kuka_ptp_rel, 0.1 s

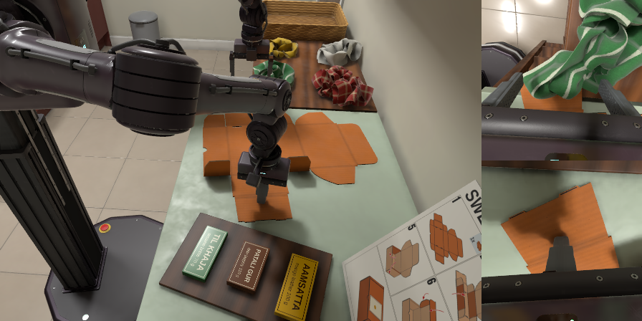R joints 97 36 -122 91 -62 4 75, 501 -201 15, 1 0 -100, -94 34 -1, 0. L joints 106 42 -126 85 -65 14 33, 538 288 69, 0 0 -100, 99 -16 0, 110. Torso joints 732. Base. Camera 380 -739 641, 9 73 -68, 99 -11 1

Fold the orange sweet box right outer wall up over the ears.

R: PTP_REL {A1 -0.07, A2 -0.03, A3 -0.01, A4 -0.04, A5 0.05, A6 -0.04, A7 0.00}
L: PTP_REL {A1 -2.18, A2 -0.12, A3 1.03, A4 -1.12, A5 0.38, A6 -1.18, A7 -0.80}
